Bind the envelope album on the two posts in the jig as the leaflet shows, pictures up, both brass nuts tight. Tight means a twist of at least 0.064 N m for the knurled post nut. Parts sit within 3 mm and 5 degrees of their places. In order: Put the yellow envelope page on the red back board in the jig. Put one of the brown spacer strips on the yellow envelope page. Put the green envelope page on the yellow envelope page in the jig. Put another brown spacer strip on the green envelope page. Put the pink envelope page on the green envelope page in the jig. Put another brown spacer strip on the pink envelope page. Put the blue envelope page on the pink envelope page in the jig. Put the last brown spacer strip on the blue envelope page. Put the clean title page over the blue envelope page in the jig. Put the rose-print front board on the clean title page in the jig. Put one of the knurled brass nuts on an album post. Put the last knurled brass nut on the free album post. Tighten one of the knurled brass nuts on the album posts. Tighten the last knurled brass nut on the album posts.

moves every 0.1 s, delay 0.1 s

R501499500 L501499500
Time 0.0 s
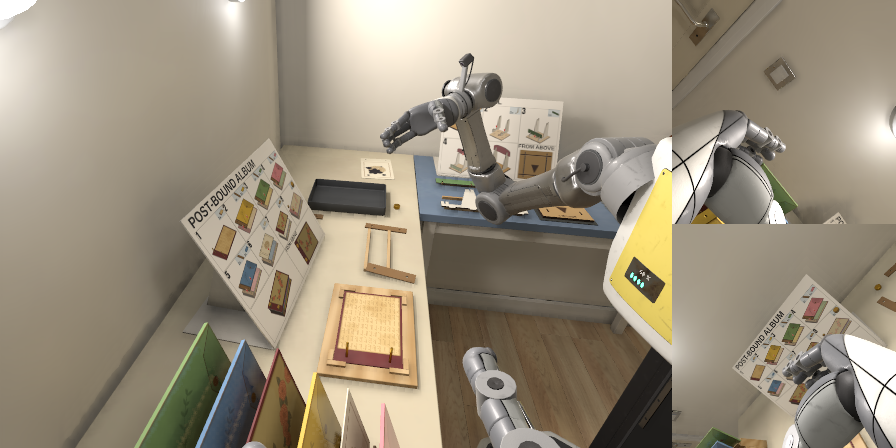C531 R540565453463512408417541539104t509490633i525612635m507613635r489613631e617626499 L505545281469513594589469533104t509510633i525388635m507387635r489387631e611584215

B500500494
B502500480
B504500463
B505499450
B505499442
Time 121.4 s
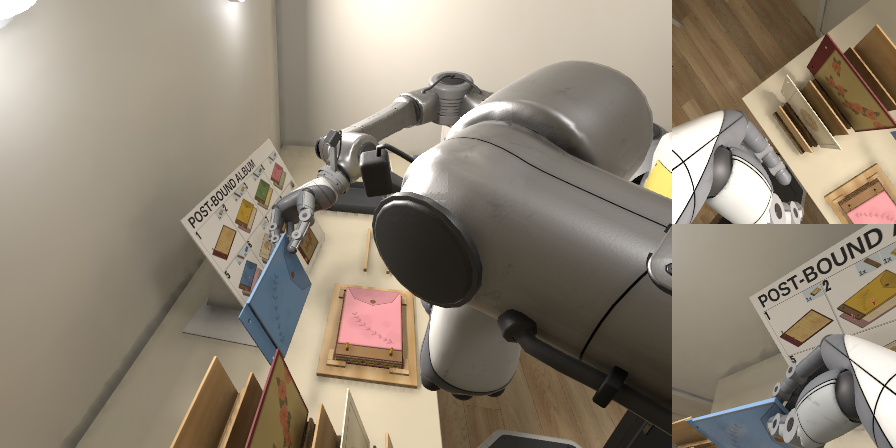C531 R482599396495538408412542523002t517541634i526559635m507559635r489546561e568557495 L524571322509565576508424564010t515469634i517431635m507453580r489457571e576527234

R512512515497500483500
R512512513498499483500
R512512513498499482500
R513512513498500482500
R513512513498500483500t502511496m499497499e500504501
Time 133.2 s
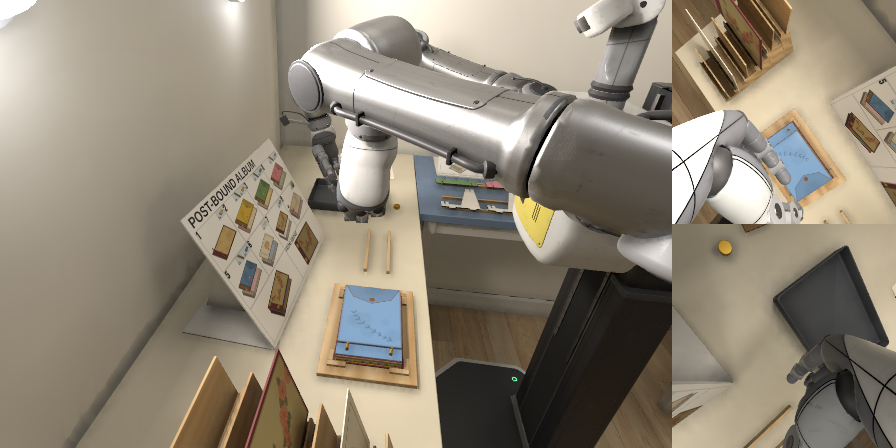C531 R499617498529564428512572569068t509493634i516607635m507547580r489543571e554542560 L508571390509565576508424564010t515469634i517431635m507453580r489457571e561527302

R485500520504488511500t501509500i500490500
R484499521504487512500t502509500i500490500
R484499521505487512500t502510500i500489500
R484500521505488511500t502510500i500489500
R484501520505488511500t502510500i500489500
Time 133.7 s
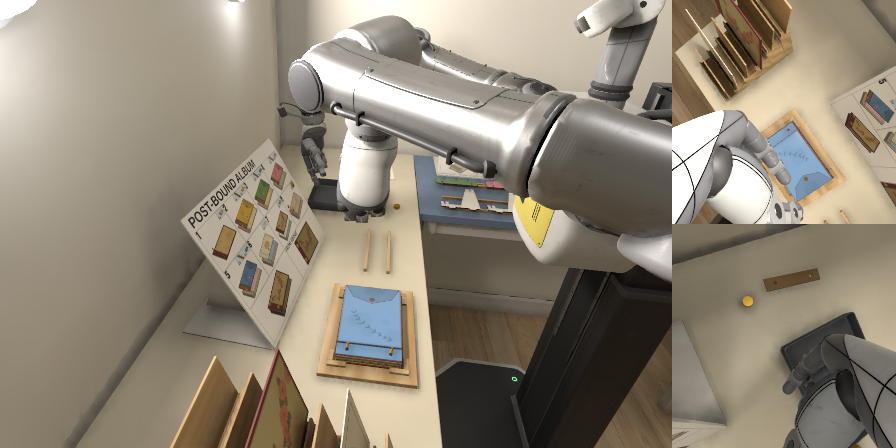C531 R489617510530575441479565573041t512510634i516587635m507547580r489543571e555541561 L508571390509565576508424564010t515469634i517431635m507453580r489457571e561527302

R484501521505488512500t501509500i500489500
R484502521504488512500t501508500i500489500
R485503521504488512500t501507500i500495500
R485504520505488512500t501508500i500495500
R486506520505488512500t502509500i500496500
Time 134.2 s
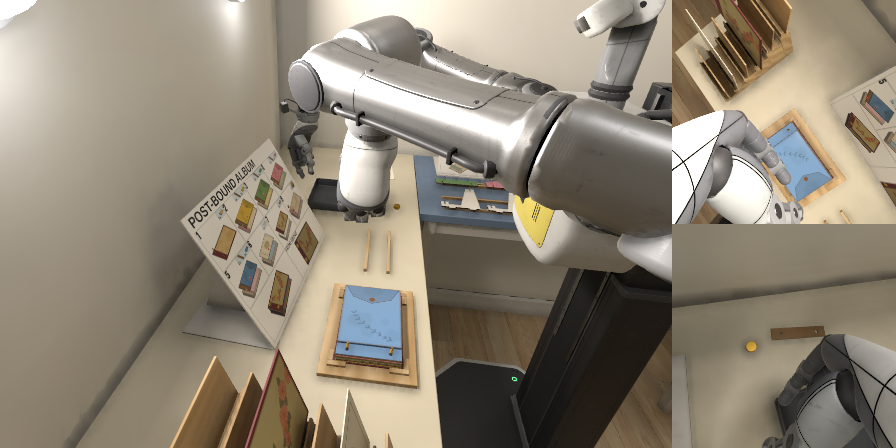C531 R479619522526585455450552569022t514523634i516574635m507547580r489543571e557541563 L508571390509565576508424564010t515469634i517431635m507453580r489457571e561527302

R486507520504487512500t500501499i500496499
R486507520504488512500t500499500i500499500e504505505
R486509520504488512500t500501500i500499500
R486509520504488512500
R486510520504488512500t501505500
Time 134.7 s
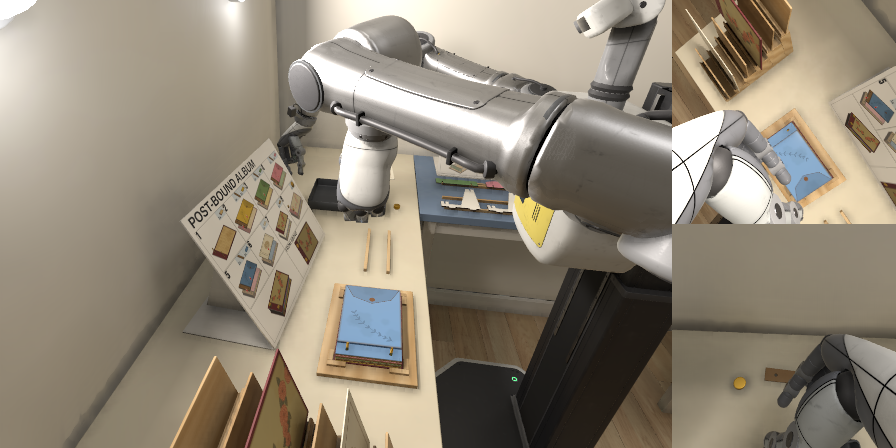C531 R470624534516593467425534557015t515527634i517570635m507547580r489543571e560544567 L508571390509565576508424564010t515469634i517431635m507453580r489457571e561527302

R486511519504488512500i500496499
R486512519504488513500t500500501i499500500
R487512520504488513500t500501500i500499500
R487511520504488512500i500502500
R488510518504489511500i500501500
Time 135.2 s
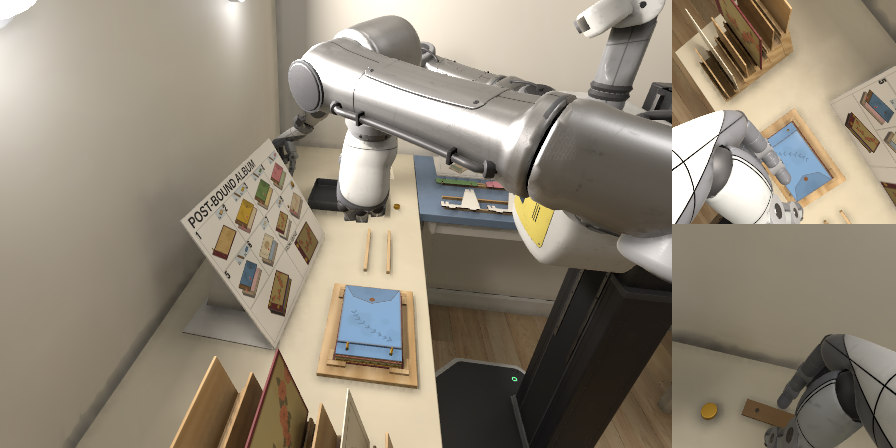C531 R461631545502597477408511539011t515531634i517569635m507547580r489543571e563551571 L508571390509565576508424564010t515469634i517431635m507453580r489457571e561527302

R491509515503491509500
R495505509502494506500
hold
hold
hold
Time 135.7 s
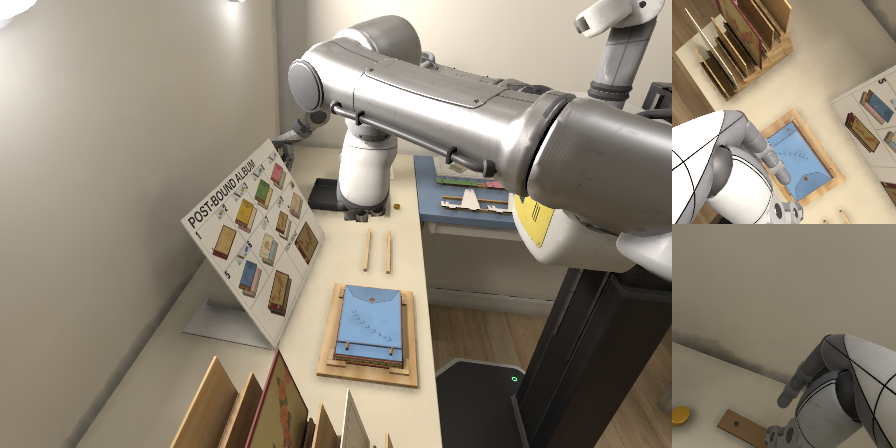C531 R457634550495598481404500527011t515532634i517570635m507547580r489543571e565558573 L508571390509565576508424564010t515469634i517431635m507453580r489457571e561527302

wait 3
R500499499
hold
R501499499
hold
hold
R501507500
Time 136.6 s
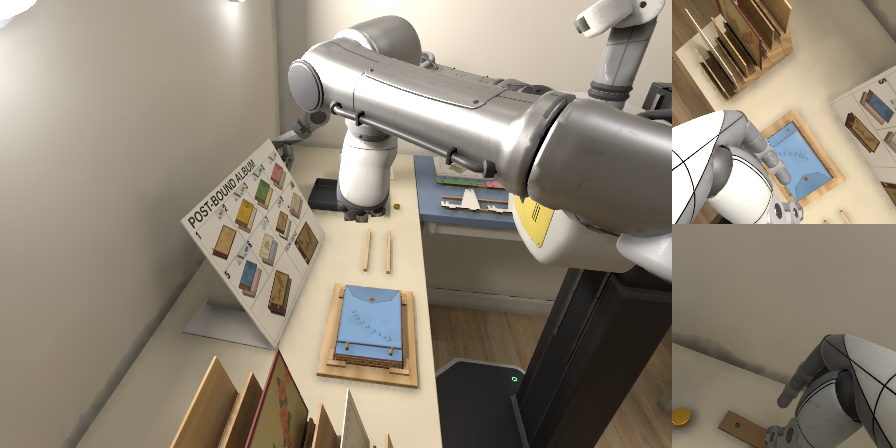C531 R457634550494598481404500528011t515532634i517570635m507547580r489543571e565558573 L508571390509565576508424564010t515469634i517431635m507453580r489457571e561527302

R501516500
R501523500499500500500
R502524501
R502518500
R502511500
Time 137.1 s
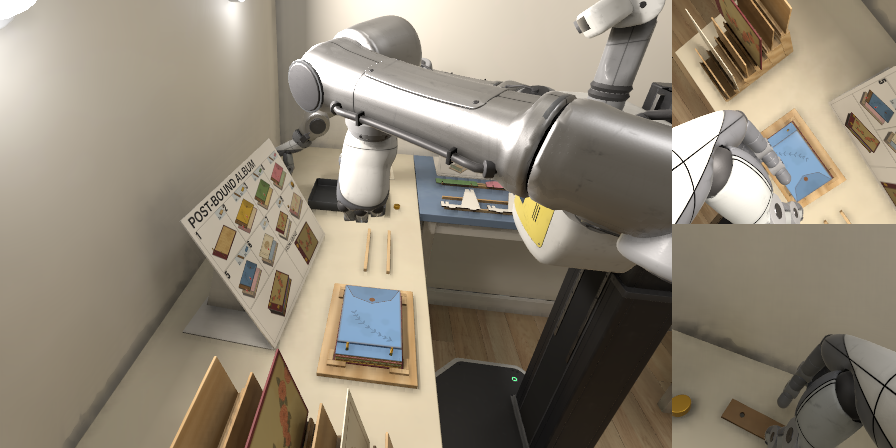C531 R457643550495598480404500527011t515532634i517570635m507547580r489543571e564563572 L508571390509565576508424564010t515469634i517431635m507453580r489457571e561527302

R501508500
R501507500
hold
R501500499
hold
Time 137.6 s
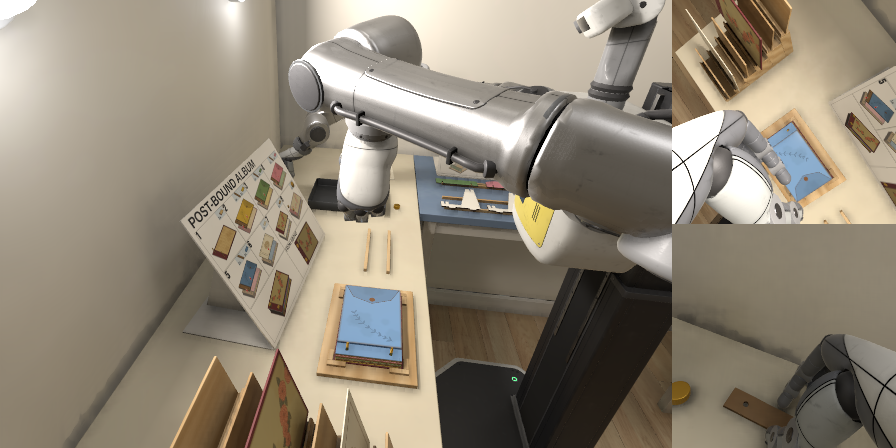C531 R457648550494598480404500528011t515532634i517570635m507547580r489543571e563566572 L508571390509565576508424564010t515469634i517431635m507453580r489457571e561527302

hold
hold
R501500500
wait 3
R501499500t500501500i500499500
Rt501504500i500496500
hold
Rt501504500i500496500
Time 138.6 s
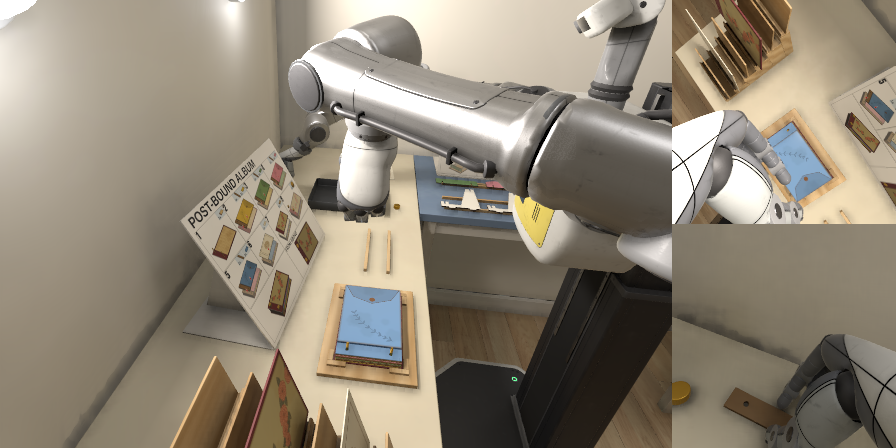C531 R457648550495598480404500528008t516533634i517568635m507547580r489543571e563566572 L508571390509565576508424564010t515469634i517431635m507453580r489457571e561527302

Rt500499500
Rt500503499i500496499m500500499r500500499
Rm500500497r500500497
R501496499t500505499m500500496
R501493499i500497499r500500497
R501490500t500502500m500500497r500501498
R502488500t500501500i500499500m500500497r500501498
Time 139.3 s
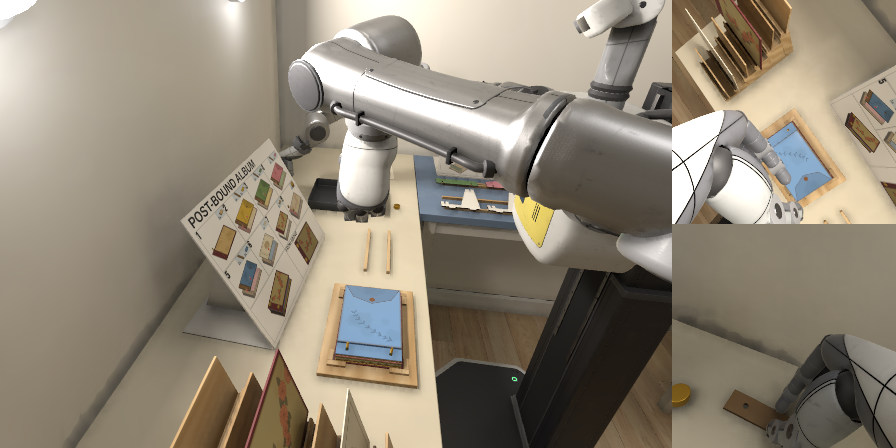C531 R457647550494598480404500528001t517538633i517562634m507547577r489543568e563565572 L508571390509565576508424564010t515469634i517431635m507453580r489457571e561527302

R502481500t499498501i499503501m500500504r500500504
R501474500t500501501i500500501e501485500
R501475499t500503501i500498501
R501482499t501505500
R501491500t501505500i501495500
